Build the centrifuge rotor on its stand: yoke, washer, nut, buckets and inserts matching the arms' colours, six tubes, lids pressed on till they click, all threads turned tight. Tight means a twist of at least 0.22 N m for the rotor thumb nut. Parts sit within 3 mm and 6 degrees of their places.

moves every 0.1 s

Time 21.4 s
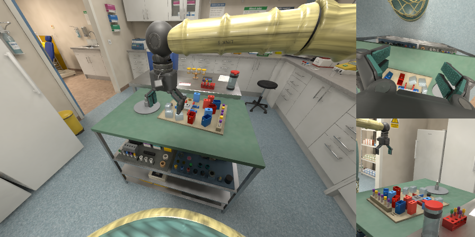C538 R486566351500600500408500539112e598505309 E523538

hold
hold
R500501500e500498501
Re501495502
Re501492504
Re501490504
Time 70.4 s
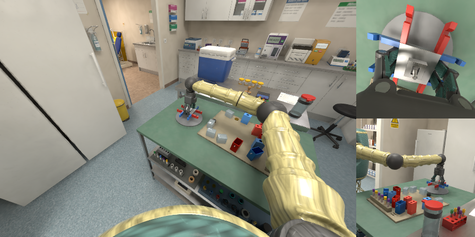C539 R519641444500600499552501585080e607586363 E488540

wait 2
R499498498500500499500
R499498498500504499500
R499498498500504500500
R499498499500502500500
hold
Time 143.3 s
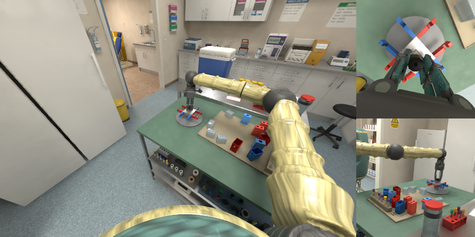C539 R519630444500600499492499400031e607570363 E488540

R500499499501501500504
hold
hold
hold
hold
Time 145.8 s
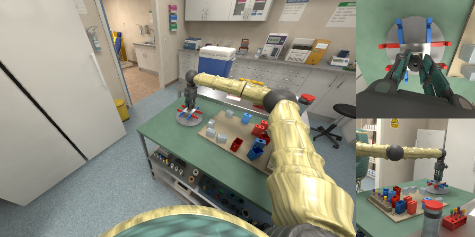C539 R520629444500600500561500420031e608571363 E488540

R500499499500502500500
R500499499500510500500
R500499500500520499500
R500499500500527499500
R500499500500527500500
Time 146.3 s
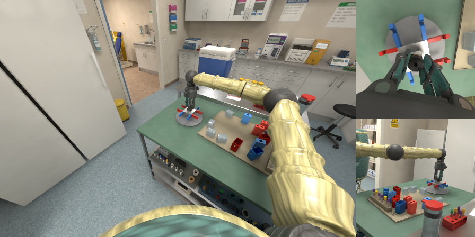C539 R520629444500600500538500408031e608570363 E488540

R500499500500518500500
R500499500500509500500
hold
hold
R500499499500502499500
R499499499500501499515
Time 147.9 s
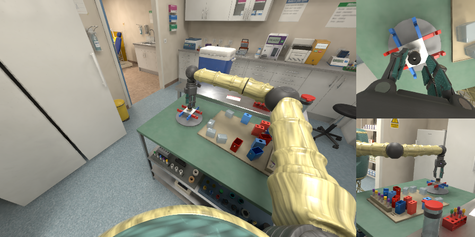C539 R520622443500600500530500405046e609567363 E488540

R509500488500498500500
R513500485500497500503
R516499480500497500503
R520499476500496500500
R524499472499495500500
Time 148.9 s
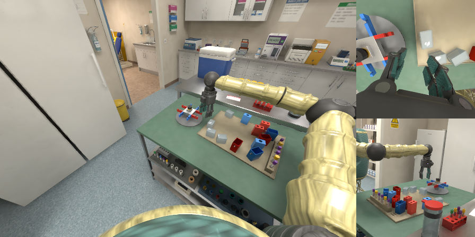C539 R546622412500600501547501412052e640569341 E488540

R536500456499493500500e539505460
R537499456499492500500e536504459
R537499456499492500500e534503457
R536500456499493500500e533507455
R535499458499493500500
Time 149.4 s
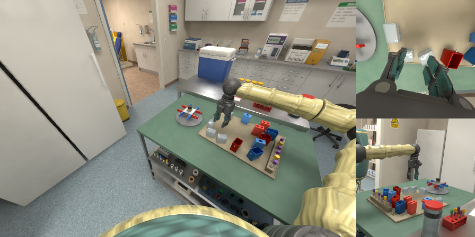C539 R566622389500600501558501419052e660572318 E488540

R533500460499493499500
R530501463499494499500
R527502468499495500500
R523506472499495500500
R519510476499496500500
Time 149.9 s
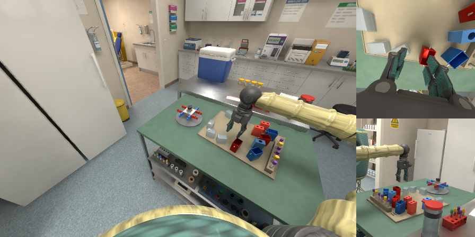C539 R581625372500600501567501426052e672575296 E488540

R515511481499497500500
R511511486499498499500
R508509490499498499500
R504507494
R502504497
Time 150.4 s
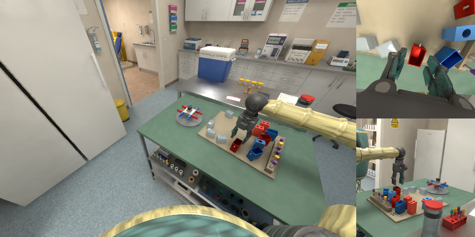C539 R586630366500600500569500428052e675577286 E488540

hold
hold
hold
R501504498
R502510497500501500500
R502517498
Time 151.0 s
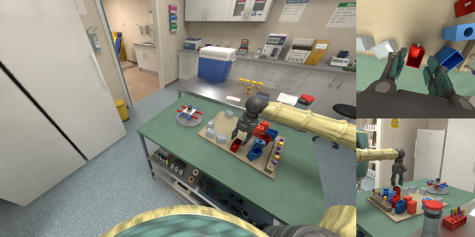C539 R587633365500600500569500427052e676578285 E488540

R501520500
R500517500
R499511499
R499504499
R499501500
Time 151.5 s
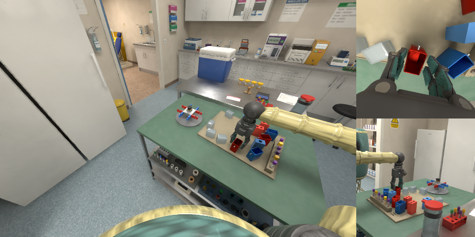C539 R587640365500600500568500427052e676578285 E488540

hold
hold
R499499501
R498498502500500500480
hold
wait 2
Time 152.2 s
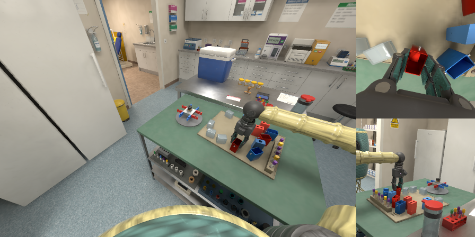C539 R586639366500600500568500427040e676578286 E488540

R499498500
R498492501500499500491
R497484502
R494472505
R490462509
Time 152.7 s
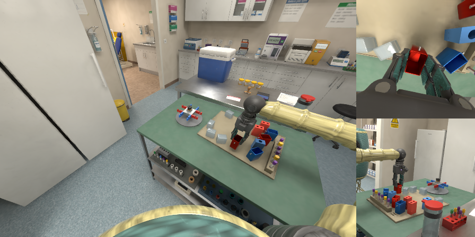C539 R585631367500600500569500428040e675577287 E488540

R486456514500499500500e492494523
R482455518e489493529
R479459523500499500500
R475466527500498500500
R470479530500497500500
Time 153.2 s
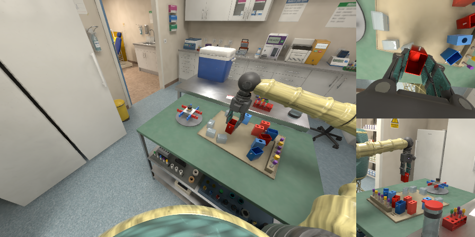C539 R574609379500600499571500430040e668571303 E488540

R467489534
R464496538501498500500
R462499540501497500500
R460500541501497500500e466494545
R460500542501497500500e464497544
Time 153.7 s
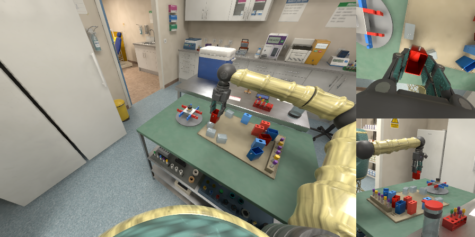C539 R554607400500600499574500433040e652566328 E488540

R461501542501497500500
R461500541501497500500
R460500541501497500500
R460500541501497500500e458497535
R461501542501497500500e458499532
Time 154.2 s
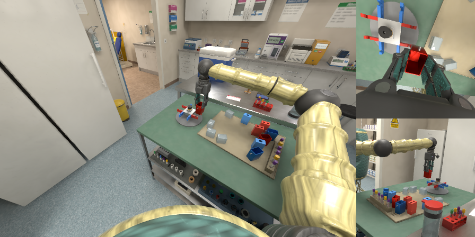C539 R533608422500600499578499438040e630563349 E488540

R461501542501497500500e455499531
R462500540501497500500e455499528
R463500538501497500500
R467500535502497500500
R471500532502498500500
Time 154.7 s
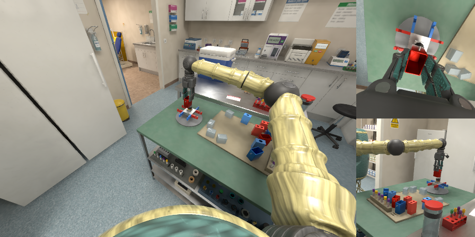C539 R514608443500600499581499442040e606562363 E488540

R476500527501498500500
R479500523
R483503519501499500500
R487505515501499500500
R492508510
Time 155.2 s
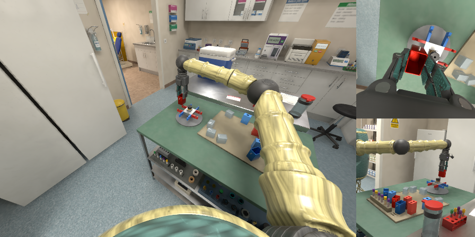C539 R504609454500600499583499444040e590562369 E488540

R495510506
R497511503
R499510501
R500509499
R500508499
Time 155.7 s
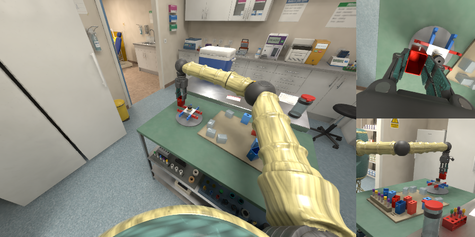C539 R503615455500600500583500444040e588564370 E488540

R500505499500499500500
R500502500
hold
hold
R499500499
hold
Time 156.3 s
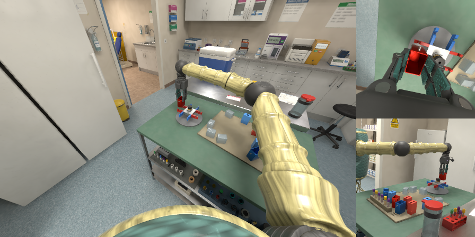C539 R503616455500600500583500445040e588565370 E488540

hold
hold
R499503499502501499500e503504499
R499507498505501497500
R498509497506500496500
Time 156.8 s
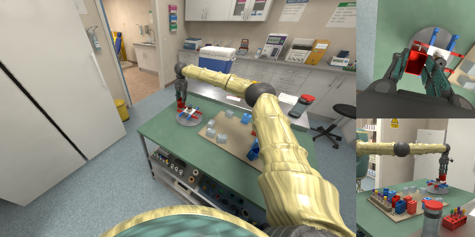C539 R503619454503600504583500444040e589566370 E488540

R497508497505499496500
R498507497503500498500
R499504499502500499500
R499501498
R498500497
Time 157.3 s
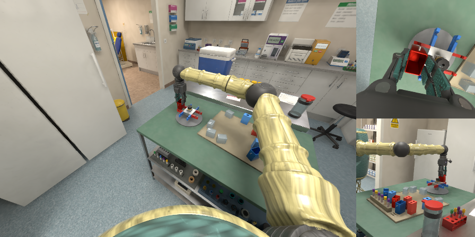C539 R502622453506599509583500444040e589566370 E488540

R499501499498500501500
R500504501495500503500
R502509502493500505500
R502514503493500505500
R501518502
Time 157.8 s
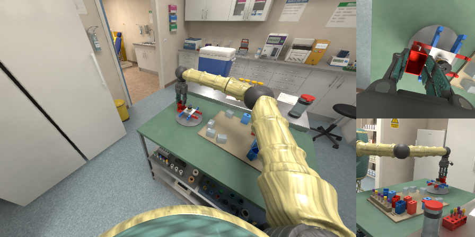C539 R503626455500600500583500444040e589570370 E488540

R499521500
R499520499
R500518499
R500513499
R499509499
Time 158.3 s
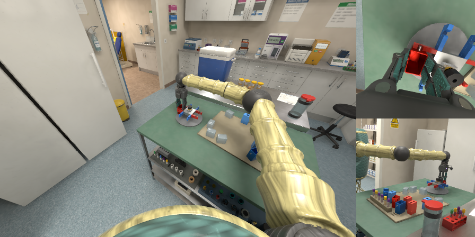C539 R503636455500600500583500444040e589574371 E488540

R499506499
R499505499
R499503499
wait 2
R499501499
R499501499500500500510
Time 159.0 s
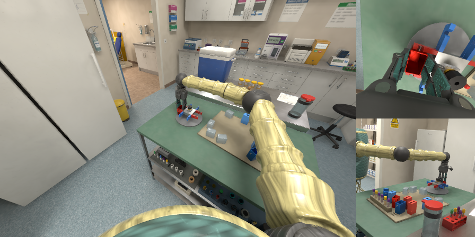C539 R503637455500600500583500444040e589575371 E488540

R499501499500500500506
hold
R500499500
R500498500
R500493500
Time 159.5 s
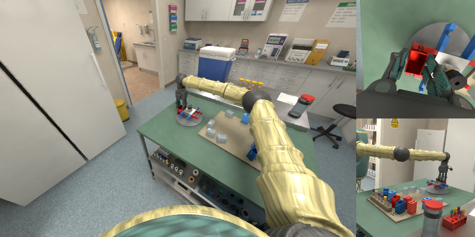C539 R503637455500600500583500444046e589575371 E488540

R500485500
R500474499e500491500
R501468498e502490499
R505472497500498500500
R510481495499496500500
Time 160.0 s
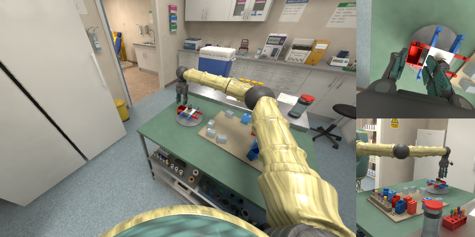C539 R505624454500600500584500446046e590570370 E488540

R516491493499495500500
R520496492500494500500
R525499488500491500500
R530499486500490500503
R535499484500489500500
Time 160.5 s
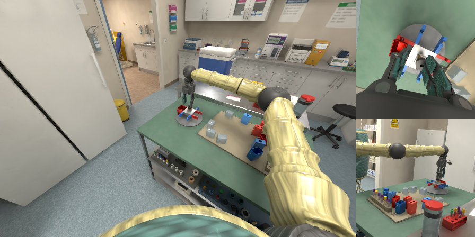C539 R518623448500600500591501459046e603569365 E488540

R539499482499487500505
R544500479499485500500
R548500478499484500506e542505476
R551500477499483499500e543507473
R551499477499483499500
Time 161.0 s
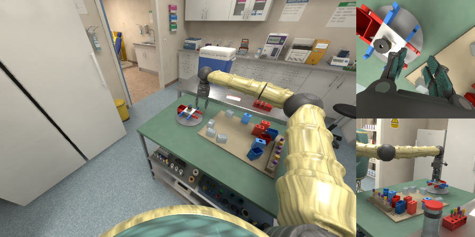C539 R543623437500600500599500487052e625570353 E488540

R550499477500483500500
R550500476499483500500
R550499476499483500500
R550499477499483500500
R550499477499483500500e534505463
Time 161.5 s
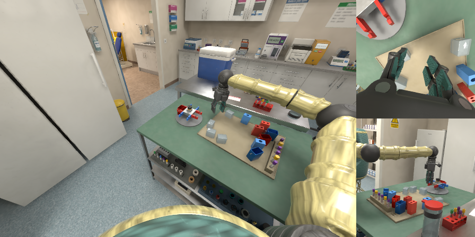C539 R571623425500600500598500519052e646571335 E488540

R551499476499483500500e531506464
R551499476499484500500e530506462
R550499477500484500500
R550500477500483499500
R550498477499483499500
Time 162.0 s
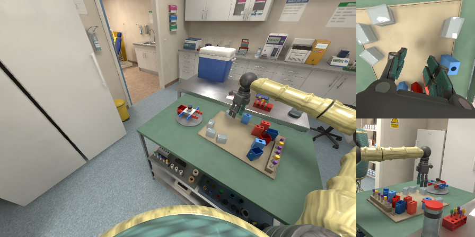C539 R598622412500600501587500549052e662573314 E488540

R550499476499483500500
R550500476500483500500
R550499476500483500500
R549499477499484500500
R547499478499484499500
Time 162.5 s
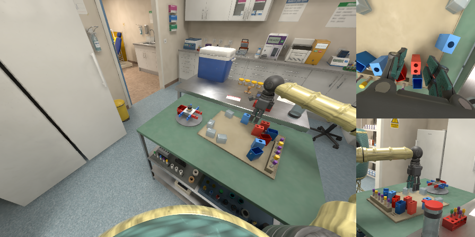C539 R625623400499600500568500573052e673576292 E488540

R545500479499485499500
R540501480500486500500
R535503483500488500500
R529506485500490499500
R524509488500491499500
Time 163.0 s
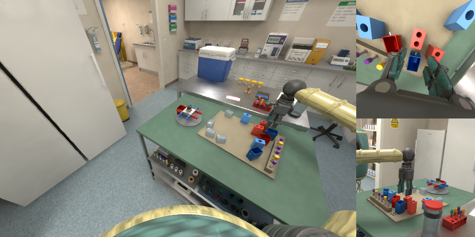C539 R644625391500600500549500587052e676578277 E488540

R519510490500493499500
R514509491499495499500
R507507494499496500500
R503505496500497500500
R499502497
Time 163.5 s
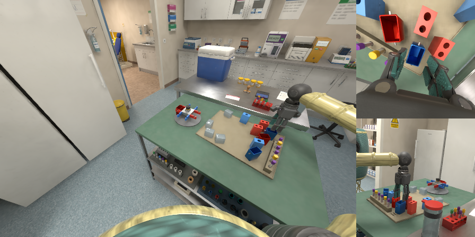C540 R648630387499600500542500591052e674580270 E488540

hold
hold
hold
hold
hold
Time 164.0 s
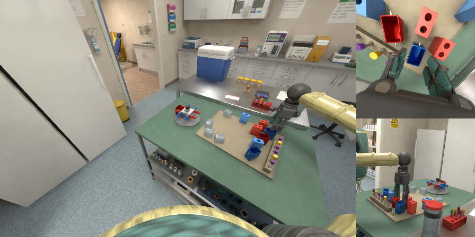C540 R646630386500600500542500591052e673580270 E488540

R497500500
R496500500
hold
hold
hold
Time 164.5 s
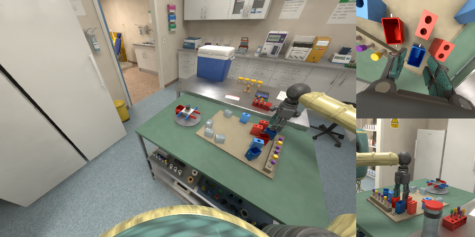C540 R646630387500600500542500591052e674580270 E488540

R499503500500502500497
R498506501500503500500
R498513501500503500500
R498520500
R499520500500501500500
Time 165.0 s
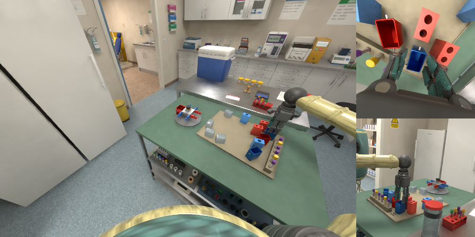C540 R647636387500600500545500589049e675580271 E488540

R500515500
R500508500
hold
hold
hold
hold
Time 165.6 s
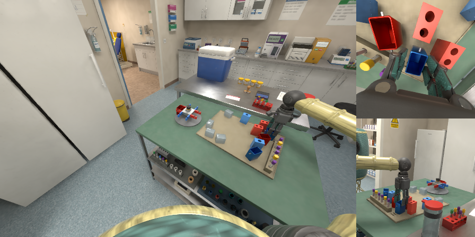C540 R648639387500600500545500589049e676580271 E488540

hold
R500500500
hold
hold
R499501499
hold
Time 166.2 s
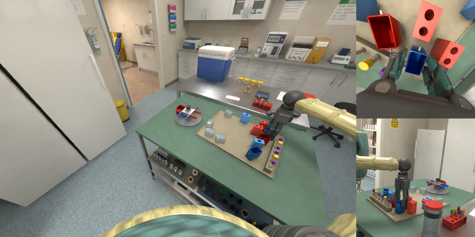C540 R648639387500600500545500589049e675580271 E488540

hold
R498499500500500500483
hold
hold
hold
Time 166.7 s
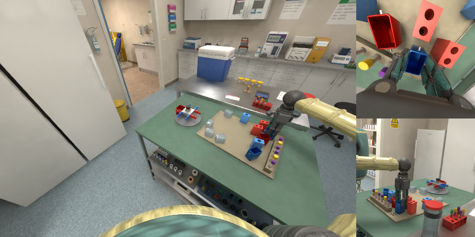C540 R647639387500600500545500589040e675580271 E488540

R498496499
R498490499500500500491
R498479500
R498466500
R496457501
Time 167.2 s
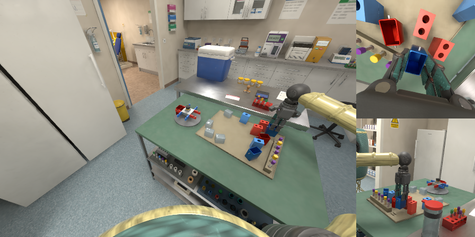C540 R646628387499600500545500589040e674580271 E488540

R492455501
R487457503
R482463505
R476474507500501499500
R471486507
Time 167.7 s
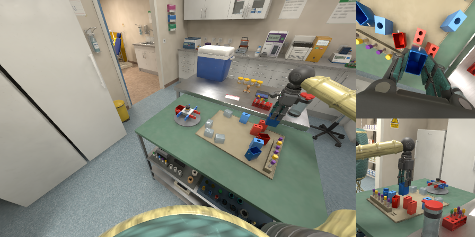C540 R638610389500600500546500589040e671578277 E488540

R465495509500501500500
R461499511
R456500513
R452501514500501500500e492498524
R448501514e491499528
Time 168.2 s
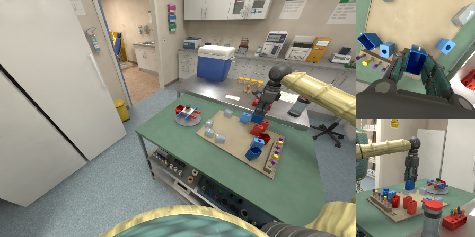C540 R616608396501600500548500588040e669573290 E488540

R446501515500501501500e488499530
R445501516500502501500
R446501516
R447501516
R448501516500501501500
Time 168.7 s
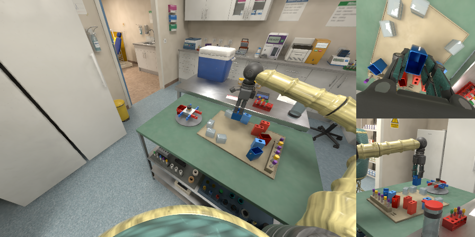C539 R590608405501600500549500587040e664571310 E488540

R449501516500502501500
R450501516501502501500e477497534
R449502516e474499536
R445500515500501500500
R442498514500501500500
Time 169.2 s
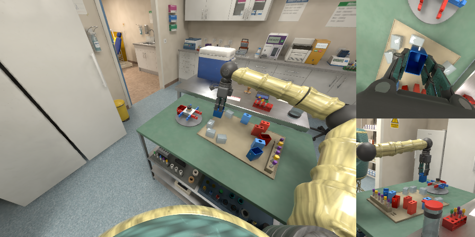C539 R562609413500600499552501585040e649569330 E488540

R443498514501501500500
R444498515501501500500
R446500515501502500500e462497534
R448501515e463500531
R449500514500501500500
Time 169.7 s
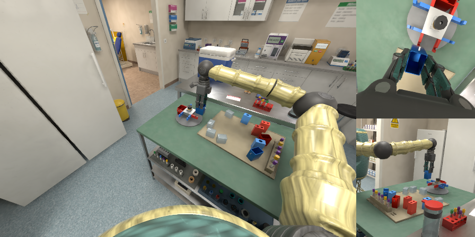C539 R533609421500600500554500584040e630566349 E488540

R453498512
R458499510501501500500
R465501509501501501500
R471504508
R477508506
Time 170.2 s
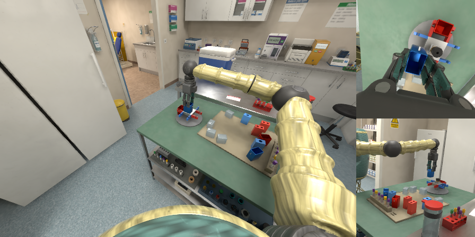C539 R513610427500600500555500583040e613564360 E488540

R481510505
R487511503e490509506
R492511502500501500500e495508503
R496510501e497506502
R498505500
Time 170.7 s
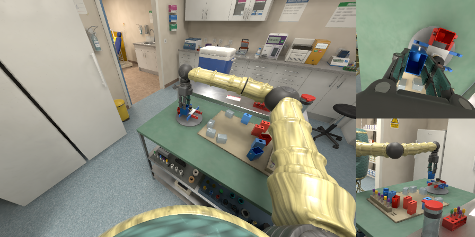C539 R508616428500600499556501583040e608567363 E488540

R499503499
R500502499
hold
hold
hold
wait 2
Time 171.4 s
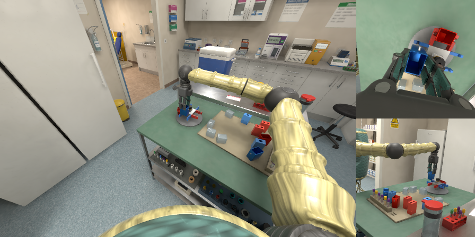C539 R508617428500600500556500583040e608568363 E488540

hold
R500499499
hold
hold
R500499500
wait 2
R499502500498500498500
R498505501497500495500
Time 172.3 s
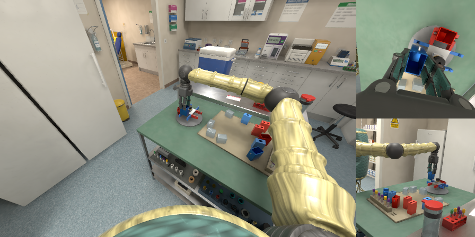C539 R509617428501600498556501583040e608568363 E488540

R496508501496500494500
R496508501496500494500
R498507500
R499504500499500498500
R498502501
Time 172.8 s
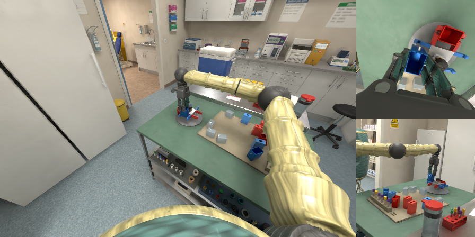C539 R508621429509599493556501583040e602568366 E488540

R497501502
R498502500502500502500
R501503498503500505500
R504507496504500507500
R505512497504500506500
